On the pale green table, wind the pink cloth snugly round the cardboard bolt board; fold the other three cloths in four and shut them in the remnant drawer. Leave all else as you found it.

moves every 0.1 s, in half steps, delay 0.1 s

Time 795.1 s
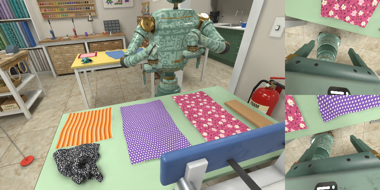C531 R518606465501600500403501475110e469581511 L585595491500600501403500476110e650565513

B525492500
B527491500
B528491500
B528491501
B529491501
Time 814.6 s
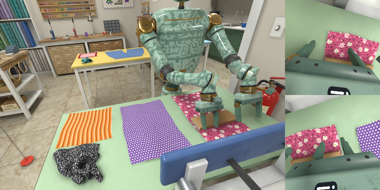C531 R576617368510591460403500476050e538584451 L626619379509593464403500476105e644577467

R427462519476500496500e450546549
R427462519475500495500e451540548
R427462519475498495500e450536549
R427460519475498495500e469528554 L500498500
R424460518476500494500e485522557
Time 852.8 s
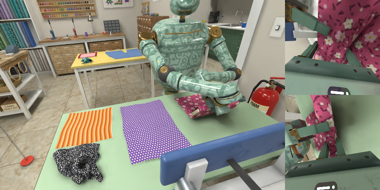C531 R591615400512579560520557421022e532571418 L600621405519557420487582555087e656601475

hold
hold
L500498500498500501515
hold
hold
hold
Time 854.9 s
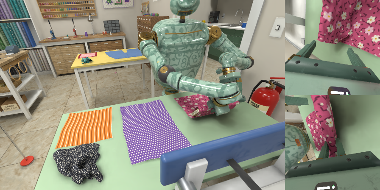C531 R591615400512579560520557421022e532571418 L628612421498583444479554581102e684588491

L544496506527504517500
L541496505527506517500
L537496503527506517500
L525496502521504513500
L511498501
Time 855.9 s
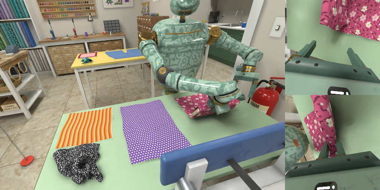C531 R591615400513583555521552417022e530572417 L640611422481593469477526594102e693575495

R500494500476500494500
R500498500476500494500
R500500500476500494500
R500500500476500494500
R498500501476500494500
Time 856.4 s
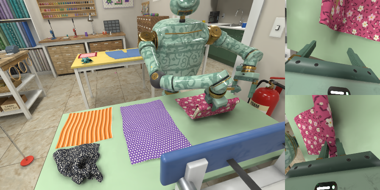C531 R591614400518592535523530408022e521579419 L640611422481593469477526594102e693575495

R498500501475500495500
R500500500475500495500
R501500502476500494500
R498502501476500494500
R500502503476500494497e487528519
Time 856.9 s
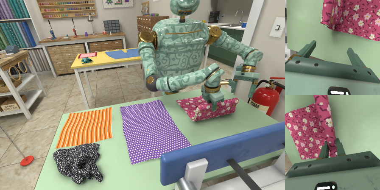C531 R591615400524596512524506403022e515585421 L640611422481593469477526594102e693575495

R500502503476500494500
R500504503476500496500
R498504501476500496500
R498504504475500495500
R499502506475500492500
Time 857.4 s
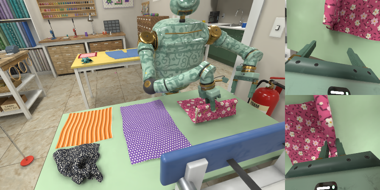C531 R591616400529595490524482404022e512592426 L640611422481593469477526594102e693575495

R498502504476500494500
R498504504475500495500
R499506506475500495500e488526526
R499506506475500495500
R498506507475500495500
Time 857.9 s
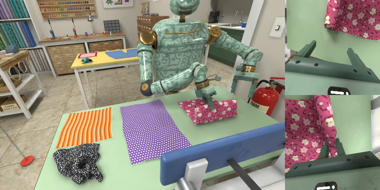C531 R590617401534588468522459412022e507599432 L640611422481593469477526594102e693575495

R498506507478500495500
R498504504486498496500
R500500503
R498498501500500500500
hold
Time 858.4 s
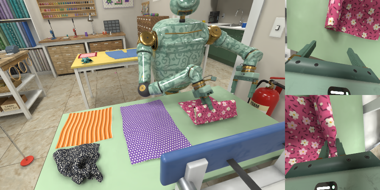C531 R590618402538582456521447418022e503602436 L640611422481593469477526594102e693575495

hold
hold
hold
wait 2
R499502506490500498500
R499504511483500496500
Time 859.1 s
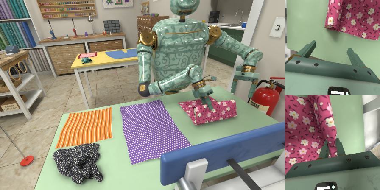C531 R590618402537582456521447418022e503602436 L640611422481593469477526594102e693575495

R497504513481500495500
R496502511481500495500
R498500507
R500500503496500498500
hold
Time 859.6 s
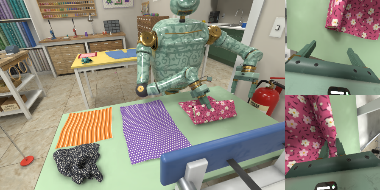C531 R589619405540573445518435427022e499604439 L639611422481593469477526594102e693575495

hold
R498498501500500500518
hold
hold
hold
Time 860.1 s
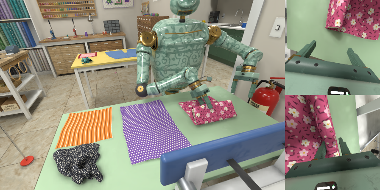C531 R589619405540573444518434427040e499604440 L640611422481593469477526594102e693575495

R498494504
R485470523
R469446538503500500500
R457444523514500504500
R450454500526500507500
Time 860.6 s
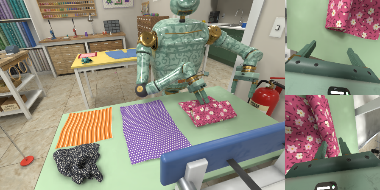C531 R585612410540574446518436426040e498605441 L639611422481593469477526594102e693575495

R445464483530500509500
R438472476530500509500
R441484476532502507500
R447496477533502509500
R453500474533500509500
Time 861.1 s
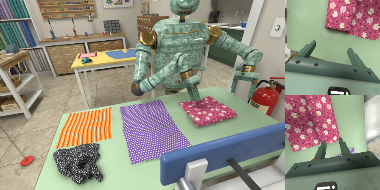C531 R569605405534589470522461411040e493599434 L639611422481593469477526594102e693575495

R454500473532500507500
R456500472532500507500
R461500472529500507500e485466479
R479498484518500503500e495482488
R493498495
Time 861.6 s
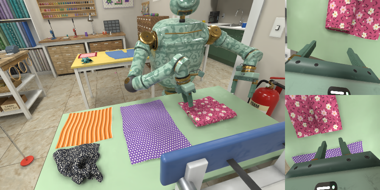C531 R558605397528596497524490404040e485588427 L639611422481593469477526594102e693575495

hold
hold
L461504506505498496460
L422510513511496491460
L409514513511496488460
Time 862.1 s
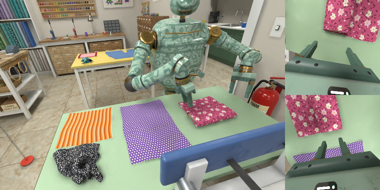C531 R558605397527596498524491403040e485587426 L634612423483594471476524594078e691576492

L412514513510496490467
L418516514510496490500
L419518512510496490500
L417522509510496490500e433510431
L414524509508496491500e425512435
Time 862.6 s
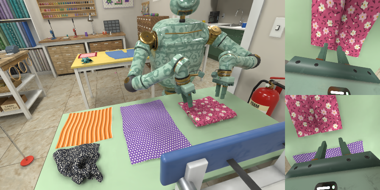C531 R558605397527596498524491403040e485587426 L610617426495598480475518595030e678579471

L417526506506496492500e426510445
L427530506506496492500e430510456
L453530505503498495500
L477530504502498496500
L491532502
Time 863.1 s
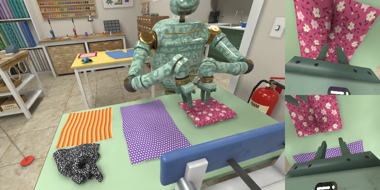C531 R558605397528596498524491403040e485587426 L592625427503599486473515595030e659582458

L497532503
L498532501
L498530501500500500500
L500520503
hold
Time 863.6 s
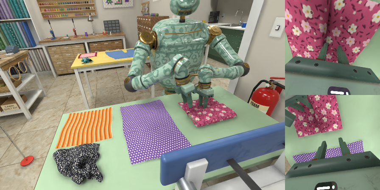C531 R558605397528596498524491403040e485587426 L591634427503599486473514595030e656588460

hold
L502504496500500500538
L504504492
L504504489
L505502488
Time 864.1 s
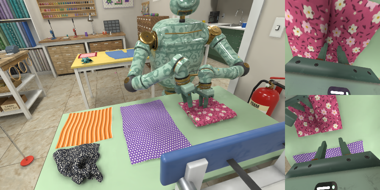C531 R558605397528596498524491403040e485587426 L591634426503599487473513595030e656588460

L505502488
L504504489
L504508492
L504506489
hold
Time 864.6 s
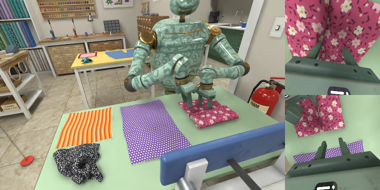C531 R558605397528596498524491403040e485587426 L592633424503599488473513595068e656587460

L503506495
hold
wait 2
L503488503499500498500
L499470508500500500500
L498460507501500502500e504480489
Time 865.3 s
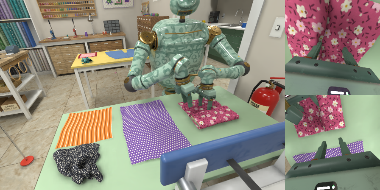C531 R558605397528596498524491403040e485587426 L592632423503599488473512595068e656586459

L501462502504500502500e503480487
L509468480508500501500e502476483
L520472455513498503500e498474481
L526480437514498504500
L531490430511500504500
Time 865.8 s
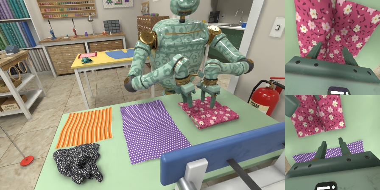C531 R558605397528596498524491403040e485587426 L594623419501600494472506596068e657580455

L529502429506500501500
L526510434
L517508460
hold
hold
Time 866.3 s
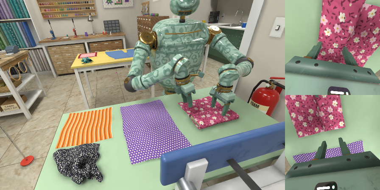C531 R558605397528596498524491403040e485587426 L601624402500600501472499596068e653577452

hold
L500506500500500500540
L500510500500500500540
L500506500500500500531
hold
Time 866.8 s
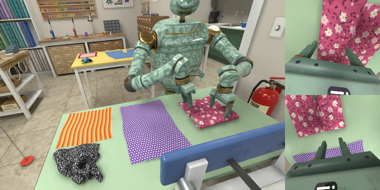C531 R558605397528596498524491403040e485587426 L601625402500600500472500596108e653578452

hold
hold
hold
L500510503
L500522503
L500526503
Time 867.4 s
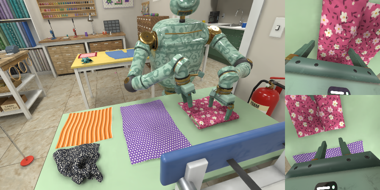C531 R558605397528596498524491403040e485587426 L601627402500600500472500596110e653579453

L500526503e492522512
L498524501
L498522504
L500514503
hold
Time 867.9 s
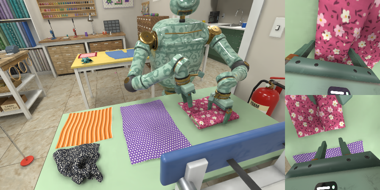C531 R558605397528596498524491403040e485587426 L601634403500600500472500596110e651584455

hold
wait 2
L500498500498500501497
hold
L498500501500500500497
L498500501500500500497
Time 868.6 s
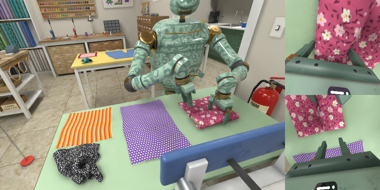C531 R558605397528596498524491403040e485587426 L601634403500600500472500596105e651584455

L500498500500500500497
L501498502500500500497
L500498500500500500497
L498500501500500500497
L498500501500500500497
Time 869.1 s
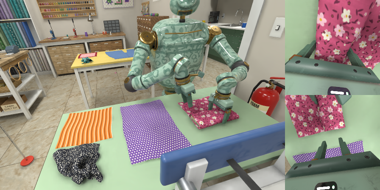C531 R558605397528596498524491403040e485587426 L601634403500600500472500596098e651584455

L501500502500500500497
L501498502500500500497
L500498500500500500497
L500498500499500498497
L498500501500500500497
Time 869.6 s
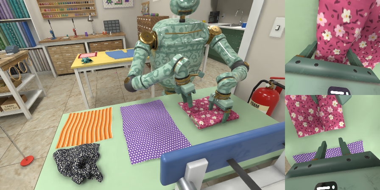C531 R558605397528596498524491403040e485587426 L601634403500600500472500596090e651584455

L498500501500500500497
L500500500500500500497
L501498502500500500497
hold
L500500500500500500497
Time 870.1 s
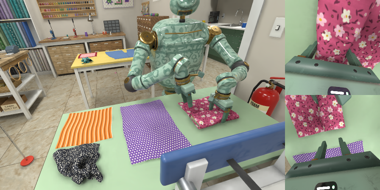C531 R558605397528596498524491403040e485587426 L601634403500600500472500596087e651584455

hold
hold
hold
L500492500489500496500
L500486500478502495500
L500484500475502495500
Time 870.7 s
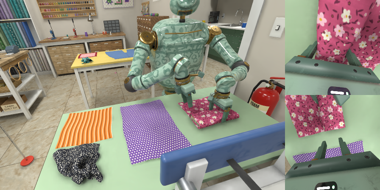C531 R558605397528596498524491403040e485587426 L601633403502600494472506596087e652584456

L502484499476502494500
L499484498476502494500
L500484500476502494500
L501486502476502494500
L498486501476504494500
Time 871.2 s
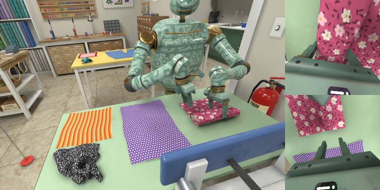C531 R558605397528596498524491403040e485587426 L601629402507595471475530592087e656586459

L500484500476502494500
L500486503476502494500
L500486503476502494500
L500486503476500494500
L500486503476500494500
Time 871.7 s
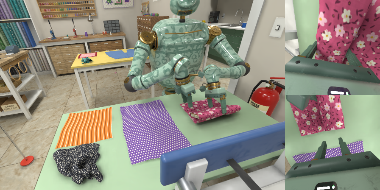C531 R558605397528596498524491403040e485587426 L601625403512586450479551583087e658588462

L500488503476500494500
L498490504475500495500
L498492504475500495500
L500492503476500494500
L500492503476500494500
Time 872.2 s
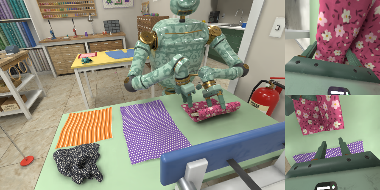C531 R558605397528596498524491403040e485587426 L601622403517571432483570569087e659591465

L499494506476500494500
L499494506478500495500
L498494504485500497500
L498498501
hold
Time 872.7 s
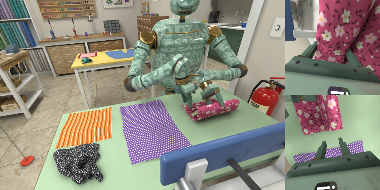C531 R558605397528596498524491403040e485587426 L601621404520557420486582555087e660593468

hold
hold
R514494489514500504528
R528488477529500507500
R536488475533500509500
R537490479532500507500
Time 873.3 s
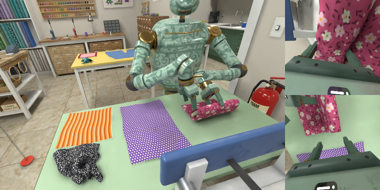C531 R561604394525597509524502403068e490582421 L601621404520557420486582555087e660593468

R538492484531500506500
R544494487531500506500
R549496490530502509500
R552498494530502509500
R560502497532500507500
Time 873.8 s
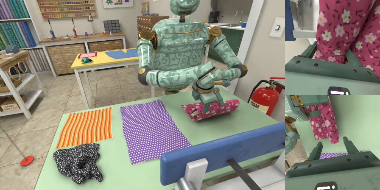C531 R573602390517591538523534409068e508570413 L601621404520557420486582555087e660593468

R562508500529500507500
R552512506522502505500
R537516511515502503500
R526520515
R520522517
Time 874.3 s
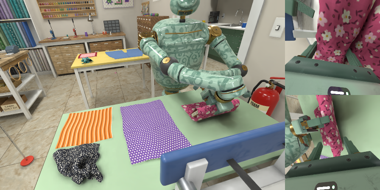C531 R587605391512579560520557420068e536559416 L601621404520557420486582555087e660593468

R514528520
R510532525
R506534532
R500532534500500500500
R498520523
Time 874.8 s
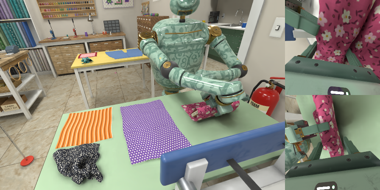C531 R591613397512579560520557420068e534567417 L601621404520557420486582555087e660593468

hold
hold
hold
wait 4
R498498501500500500496
hold
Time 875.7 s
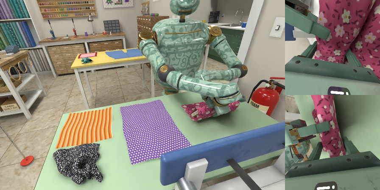C531 R591615400512579560520557420068e532570417 L601621404520557420486582555087e660593468

R498498501500500500496
hold
R501500502500500500496
hold
R500498500500500500496
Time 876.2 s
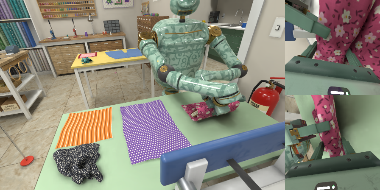C531 R591615400512579560520557420056e532570417 L601621404520557420486582555087e660593468

R498498501
R498500501500500500496
hold
R501498502500500500496
hold
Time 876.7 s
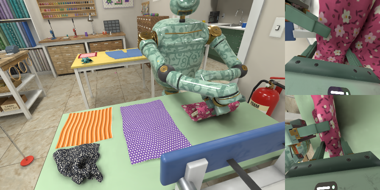C531 R591615400512579560520557420048e532570417 L601621404520557420486582555087e660593468

R500498500500500500496
hold
R498500501500500500496
hold
R500500503500500500496
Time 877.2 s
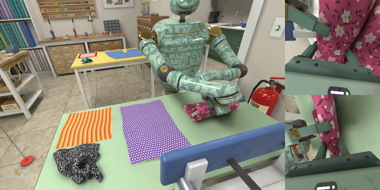C531 R591615400512579560520557421036e532570417 L601621404520557420486582555087e660593468

R501498502
R500498500500500500496
hold
R498498501500500500496
hold
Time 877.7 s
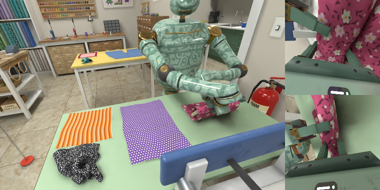C531 R591615400512579560520557421028e532570417 L601621404520557420486582555087e660593468

R501500502500500500496
R501500502
R498498501500500500496
R498498501
hold
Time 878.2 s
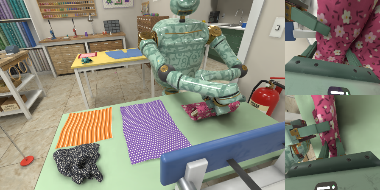C531 R591615400512579560520558421022e532570417 L601621404520557420486582555087e660593468

R501500502
hold
hold
hold
L498498501500500500515
hold
